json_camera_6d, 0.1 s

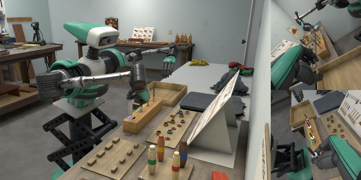R -20 34 1003, -57 45 68, 79 10 60, 0, tips 16 39 124, 17 53 125, 7 44 70, -10 40 62, -21 39 57. L 184 -90 1445, -13 99 0, 35 5 93, 34, tips 15 -22 125, 21 -71 125, 4 -71 126, -12 -72 122, -27 -74 109. Base. Camera 524, 0 -95 -32
{"right": {"position": [-0.020, 0.034, 1.003], "rotation": [-0.208, -0.886, 0.413, 0.792, 0.095, 0.603], "gripper": 0.000, "thumb": [0.016, 0.039, 0.124], "index": [0.017, 0.053, 0.125], "middle": [0.007, 0.044, 0.070], "ring": [-0.010, 0.040, 0.062], "little": [-0.021, 0.039, 0.057]}, "left": {"position": [0.184, -0.090, 1.445], "rotation": [-0.927, -0.118, 0.357, 0.354, 0.046, 0.934], "gripper": 0.034, "thumb": [0.015, -0.022, 0.125], "index": [0.021, -0.071, 0.125], "middle": [0.004, -0.071, 0.126], "ring": [-0.012, -0.072, 0.122], "little": [-0.027, -0.074, 0.109]}, "base": [0.000, 0.000, 0.000]}

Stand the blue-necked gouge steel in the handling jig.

{"right": {"position": [-0.014, 0.030, 1.021], "rotation": [-0.403, -0.884, 0.237, 0.632, -0.082, 0.770], "gripper": 0.000, "thumb": [0.017, 0.042, 0.123], "index": [0.017, 0.051, 0.125], "middle": [0.007, 0.044, 0.070], "ring": [-0.010, 0.041, 0.063], "little": [-0.021, 0.039, 0.057]}, "left": {"position": [0.184, -0.090, 1.445], "rotation": [-0.927, -0.119, 0.357, 0.353, 0.047, 0.934], "gripper": 0.034, "thumb": [0.015, -0.022, 0.125], "index": [0.021, -0.072, 0.125], "middle": [0.004, -0.071, 0.126], "ring": [-0.012, -0.072, 0.122], "little": [-0.027, -0.075, 0.109]}, "base": [0.000, 0.000, 0.000]}
